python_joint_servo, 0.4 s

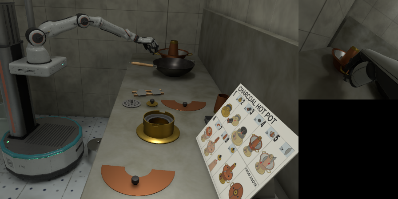R joints -43 68 46 102 -31 -71, 831 584 74, 48 16 -87, 85 16 50, 3, tips 21 55 177, 35 79 179, 8 79 178, -14 58 84, -30 57 76. Torso joints 475. Base. Camera 1096 -1600 593, -12 90 -41, 99 15 4
arm.servo_j([-0.748, 1.179, 0.804, 1.781, -0.534, -1.244])
arm.gripper.move(0.003)
arm.move_thumb(0.021, 0.055, 0.177)
arm.move_index(0.035, 0.079, 0.179)
arm.move_middle(0.008, 0.079, 0.178)
arm.move_ring(-0.014, 0.058, 0.084)
arm.move_little(-0.030, 0.057, 0.076)
torso.move(0.475)
base.move(0.000, 0.000, 0.000)

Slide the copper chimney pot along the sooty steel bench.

arm.servo_j([-0.702, 1.046, 1.048, 1.376, -0.391, -0.951])
arm.gripper.move(0.000)
arm.move_thumb(0.023, 0.075, 0.169)
arm.move_index(0.032, 0.067, 0.174)
arm.move_middle(0.008, 0.071, 0.173)
arm.move_ring(-0.015, 0.059, 0.080)
arm.move_little(-0.030, 0.058, 0.073)
